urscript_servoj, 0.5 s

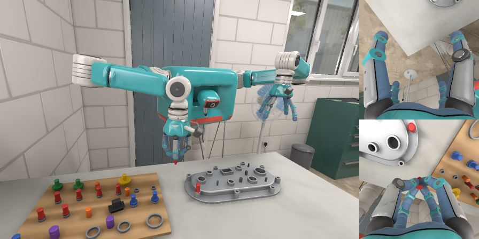R joints 68 83 -67 121 -86 83 -2, 382 -344 992, -1 0 -100, -58 -82 0, 6, tips 0 -9 123, 10 0 122, 0 11 123, -9 0 123. L joints 89 46 -63 106 -80 99 -11, 412 122 1092, 0 0 -100, 0 -100 0, 126, tips 0 73 123, 73 0 123, 0 -73 123, -73 0 123. Torso joints 478. Base. Camera 812 -593 1253, -83 49 -27, 50 86 4
servoj([1.1795, 1.4499, -1.1632, 2.1128, -1.5066, 1.4471, -0.0279]) # right
rq_move(243) # right
set_thumb([0.000, -0.009, 0.123]) # right
set_index([0.010, 0.000, 0.122]) # right
set_middle([0.000, 0.011, 0.123]) # right
set_ring([-0.009, 0.000, 0.123]) # right
servoj([1.5567, 0.8000, -1.0946, 1.8434, -1.4045, 1.7276, -0.1867]) # left
rq_move(0) # left
set_thumb([0.000, 0.073, 0.123]) # left
set_index([0.073, 0.000, 0.123]) # left
set_middle([0.000, -0.073, 0.123]) # left
set_ring([-0.073, 0.000, 0.123]) # left
set_torso([0.478])
set_base([0.000, 0.000, 0.0000])

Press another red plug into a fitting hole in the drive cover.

servoj([1.1863, 1.2786, -1.1921, 2.1065, -1.5859, 1.4591, 0.1267]) # right
rq_move(255) # right
set_thumb([0.000, 0.006, 0.114]) # right
set_index([-0.010, 0.000, 0.110]) # right
set_middle([0.000, -0.011, 0.109]) # right
set_ring([0.014, 0.000, 0.108]) # right
